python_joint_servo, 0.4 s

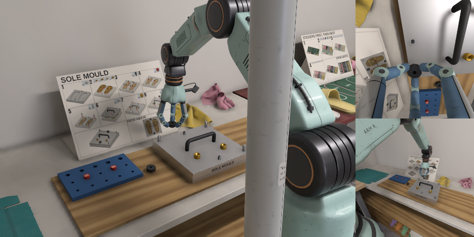R joints 9 43 75 2 54 -154, 585 -91 115, 1 1 -100, -81 59 0, 25, tips 0 -21 146, 18 10 146, -18 11 146. Torso joints 280. Base. Camera -297 527 657, 73 -53 -44, -58 -82 3
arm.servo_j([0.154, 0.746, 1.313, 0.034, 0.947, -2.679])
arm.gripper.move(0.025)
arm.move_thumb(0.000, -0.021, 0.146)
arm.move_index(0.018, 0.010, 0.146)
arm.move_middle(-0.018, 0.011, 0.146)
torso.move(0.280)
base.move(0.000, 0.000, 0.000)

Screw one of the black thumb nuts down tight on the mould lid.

arm.servo_j([0.240, 0.793, 1.257, 0.039, 0.959, -2.938])
arm.gripper.move(0.011)
arm.move_thumb(0.000, -0.009, 0.141)
arm.move_index(0.003, 0.003, 0.139)
arm.move_middle(-0.003, 0.001, 0.138)
